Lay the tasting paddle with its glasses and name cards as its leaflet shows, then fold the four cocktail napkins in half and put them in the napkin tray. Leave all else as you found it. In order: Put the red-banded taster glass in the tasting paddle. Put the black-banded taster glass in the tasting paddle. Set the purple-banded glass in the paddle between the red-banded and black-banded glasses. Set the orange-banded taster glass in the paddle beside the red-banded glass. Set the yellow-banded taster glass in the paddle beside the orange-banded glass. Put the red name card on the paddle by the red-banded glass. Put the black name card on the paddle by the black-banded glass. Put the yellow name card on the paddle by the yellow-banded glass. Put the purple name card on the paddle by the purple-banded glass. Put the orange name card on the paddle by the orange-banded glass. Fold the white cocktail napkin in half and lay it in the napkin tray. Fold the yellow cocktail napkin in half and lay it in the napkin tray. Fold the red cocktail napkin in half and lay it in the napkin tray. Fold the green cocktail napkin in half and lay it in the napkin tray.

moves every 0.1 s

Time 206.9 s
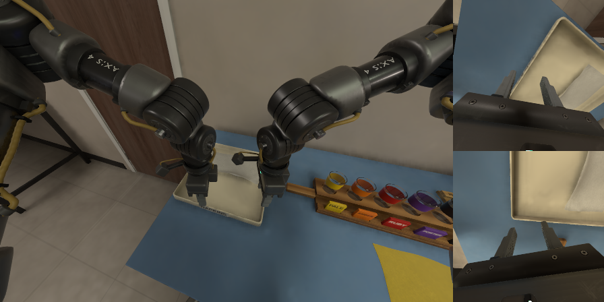C543 R529605311500600500501500600051e581507316 L484605311500600500500500600051e427506313 E500543

B500500567
R499499500 B500500573
B500500577
B500500579
L499500499 B500500582
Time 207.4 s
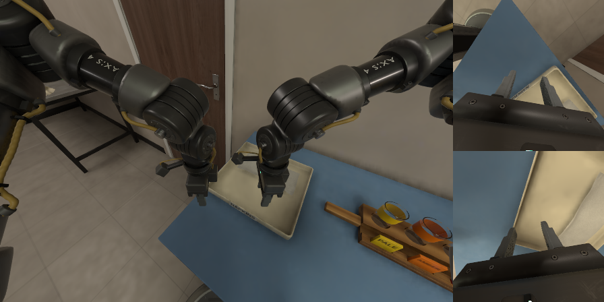C543 R529604311500600500501500600051e584507314 L484605311500600500500500600051e429506314 E500543

B500500583
B500500583
L500499500 B500500584
B500500582
B500500580
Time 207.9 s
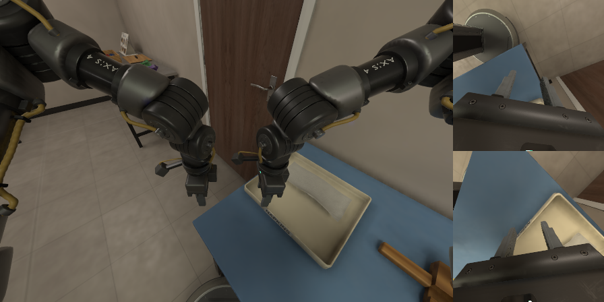C543 R529604311500600500501500600051e581507316 L483605311500600500500500600051e426505312 E500543

B500500577
B500500573
B500500568
B500500562
B500500556
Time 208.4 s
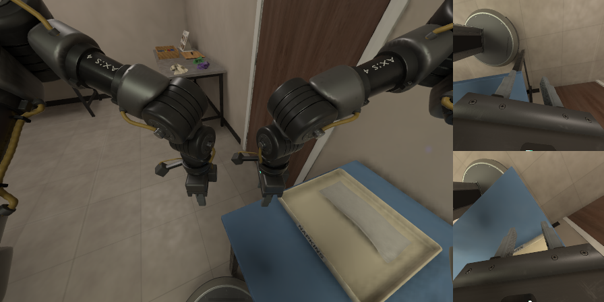C543 R529604311500600500501500600051e584507314 L484604311500600500500500600051e429505315 E500543

B500500549
R501500500 L501500500 B500500542
B500500534
B500500525
R501500499 B500500517
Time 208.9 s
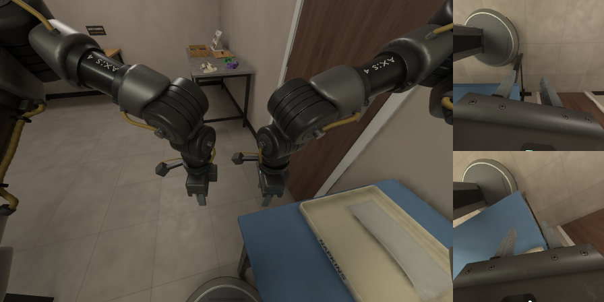C543 R529604311500600500501500600051e584507314 L484605311500600500500500600051e429506315 E500543

R501500499 L502500500 B500500508
B497500502
R501500500 B490500499
L500499498 B480500499
B470500500
